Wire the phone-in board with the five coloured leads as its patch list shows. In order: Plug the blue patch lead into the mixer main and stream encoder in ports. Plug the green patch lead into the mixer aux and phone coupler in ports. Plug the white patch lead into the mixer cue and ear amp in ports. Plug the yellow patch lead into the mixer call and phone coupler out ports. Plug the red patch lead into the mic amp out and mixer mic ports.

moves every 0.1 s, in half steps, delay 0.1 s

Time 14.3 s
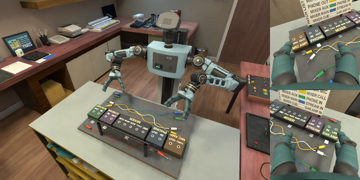C538 R457657454491562422400494506112t519434631i519566631m481566631r481434631e438645566 L552657403439562450439505579112t519566631i519434631m481434631r481566631e656647448

hold
R502502506503496501500t500504500i500495500m500495500r500505500 L504502505501502497500t500495500i500505500m500505500r500495500
R501504510505492502500t500512500i500488500m500488500r500512500 L506506511504506492500t500488500i500512500m500512500r500488500
R503508520513484506500t500512500i500488500m500488500r500512500 L509510520507512483500t500488500i500512500m500512500r500488500
R502512529519478510500t500511500i500489500m500489500r500511500 L513516530510520473500t500489500i500511500m500511500r500489500
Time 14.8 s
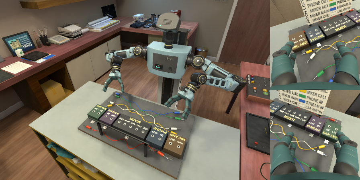C538 R457657454492562422400494505105t519439631i519561632m481561632r481439631e438645566 L552657403440563451440506580105t519560631i519439631m481439631r481561631e656647448

R502518542526468514500t500502501i500496501m500496501r500504501 L517524541513528464500t500489500i500511500m500511500r500489500
R500522549533460516500t500514501i500478501m500478501r500522501 L519530548516534454500t500489495i500511497m500511497r500489497
R503526556538452518500t500503499i500497499m500497499r500503499 L522534556518538449500t500489489i500511492m500511492r500489492
R504526558541450520500i500500499m500500499r500500499 L523536560520542444500t500483482i500514485m500514485r500486485
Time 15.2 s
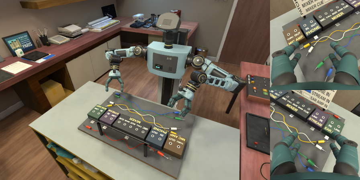C538 R458660459499571430401487489082t519450632i519548633m481548633r481452632e438641569 L555661409446575462452510587076t519545630i519453631m481453631r481547631e654647446

R504528560541448520500t500497499 L524538562522542441500t500486485i500515483m500515483r500485483
R504528560541448520500i500503499m500503499 L524540562522544441500t500490489i500513486m500513486r500487486
R505528562543448519500 L521540560522542441500t500492494i500509490m500509490r500491490
R505528562543448521500 L521538558520542444500t500492497i500509495m500509495r500491495e442494463
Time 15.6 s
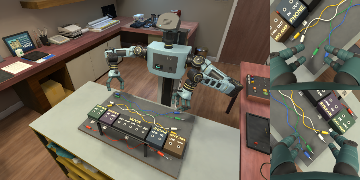C538 R458664468507583445409483463079t519452631i519547632m481547632r481453632e438640569 L558666417462590479473511596044t519529613i519468616m481468616r481532616e646649440

R504528560543448521500 L519534553518536449500t500497499i500508497m500508497r500492497e453484468
R504530560542448521500 L518528545514530457500t500496500i500503499m500503499r500497499e465476474
R504528560542448521500 L514520533512522468500t500499500i500501499m500501499r500499499e472476480
R505528557542450521500 L511514524507516478500t500496498i500505497m500505497r500495497e483482487
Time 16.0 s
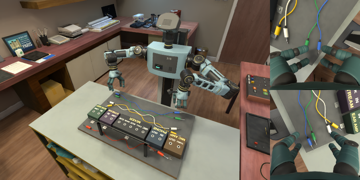C538 R459669479509595471428486432080t519452631i519548631m481548631r481452632e438643565 L562673427490599496500504600026t519521609i519479609m481479609r481521609e638648435

R505524551536456519500 Lt500499500i500501500m500501500r500499500
R505520543531464517500e496506478 L503504508502504495500t500497498i500505498m500505498r500495498
R505516532523474511500e497500486 Lt500501501i500500501m500500501r500500501
R504510522516482509500e497494491
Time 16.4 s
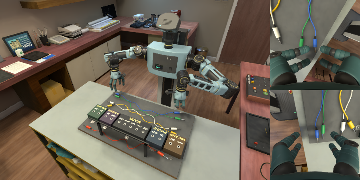C538 R459674487503600492449495414080t519452631i519548631m481548631r481452632e437645561 L563675430500600499507501600021t519518608i519481608m481481608r481519608e635646434

R503506514 L503498501
hold
hold
hold
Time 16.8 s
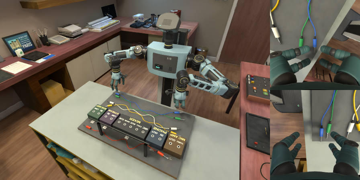C538 R459675490500600499456499410080t519452631i519548631m481548631r481452632e437644560 L563675430500600500507500600022t519519609i519481609m481481609r481519609e635646434

hold
R506506500
R515514499
R527530499500502500500
R535544498500504500500
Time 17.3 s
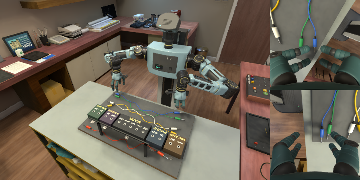C538 R460676490500600500456500410080t519452631i519548631m481548631r481452632e437644560 L563675430500600500507500600022t519519609i519481609m481481609r481519609e635646434

R534554499500506500500
R528558501
R520550510
R517538517
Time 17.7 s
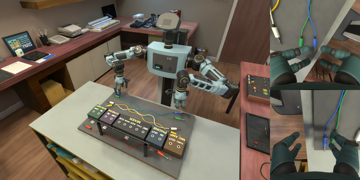C538 R465684490500600500454500411080t519452631i519548631m481548631r481452632e437647559 L563675430500600500507500600022t519519609i519481609m481481609r481519609e635646434

R514522523
R515510524
R512506523m500495501
R510506518m500491502
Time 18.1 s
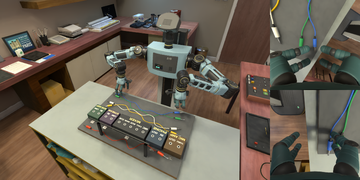C538 R467688493499600499453498412080t519452631i519548631m481556629r481452632e438646562 L564675430500600500507500600022t519519609i519481609m481481609r481519609e635646434

R507504513503500497500m500488503
Rm500486503
R500500500m500484503
R495492493m500482503
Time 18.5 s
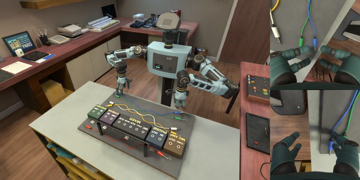C538 R468688494499600498453498412080t519452631i519548631m481557629r481452632e438645564 L564675430500600500507500600022t519519609i519481609m481481609r481519609e635646434

R490482484m500481503
R488474479m500482502
R490478482
R494484489m500498500
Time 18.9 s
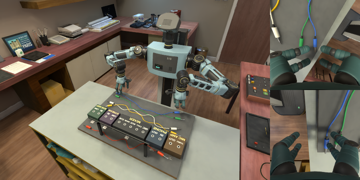C538 R467685492500600500453500412080t519452631i519548631m481540632r481452632e438646561 L563675430500600500507500600022t519519609i519481609m481481609r481519609e635646434

Rm500507499
Rm500510499
hold
hold
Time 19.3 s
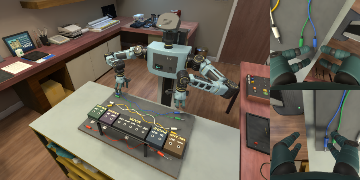C538 R466684491500600500453500412080t519452631i519548631m481543631r481452632e438647559 L563675430500600500507500600022t519519609i519481609m481481609r481519609e635646434

R503498501t500508494i500489490m500488486r500509491 L501498502t500502500i500498500m500498500r500502500
R503494501t500513487i500486487m500486485r500511488 L501494502e499492498
R501480502t500517483i500483483m500484483r500517483 L501482502e501476496
R499466503t500513486i500487487m500489488r500514486 L503468501e504462494
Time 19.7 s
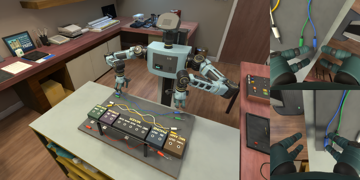C538 R466684491500600500453500412058t519463622i519537622m481535620r481461623e437647559 L563675430500600500507500600025t519521609i519480609m481480609r481520609e635645434

R487450507t500509490i500491490m500491491r500511489 L515450501e512448498
R477442514t500508495i500492494m500492495r500509493 L527440499e527440505
R472448516t500501500i500498499m500498499r500502499 L534448499e531450510
R476462517t500506497i500490495m500490495r500510495 L532464499e527464512
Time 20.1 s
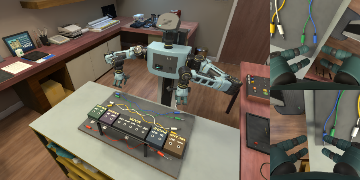C538 R464676492500600500453500412032t519476610i519525610m481524610r481475611e437645559 L566667430500600500507500600026t519521609i519479609m481479609r481521609e637638433

R484480510t500503499i500498499m500498500r500502499 L522482501
Ri500498499m500499500r500502499
hold
hold
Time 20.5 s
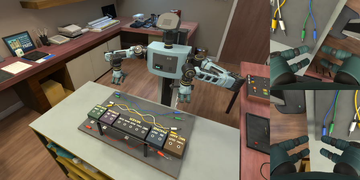C538 R461673493500600500453500412025t519479609i519521609m481520609r481479609e437643561 L569664430500600500507500600026t519521609i519479609m481479609r481521609e641634435

hold
R504506501t500495501i500505501m500505501r500495501
R508514499t500484510i500518512m500518512r500483512 L501498502
R516530492500498500500t500477520i500526522m500526522r500474522
R521544488t500481518i500522519
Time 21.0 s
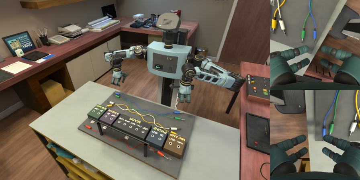C538 R462673493500600500453500412037t519473613i519526612m481526613r481474612e437643561 L569664430500600500507500600026t519521609i519479609m481479609r481521609e641634435

R525556487m500513510r500487510
R523562488500498500500t500495503
R517558494t500497501
R510550499
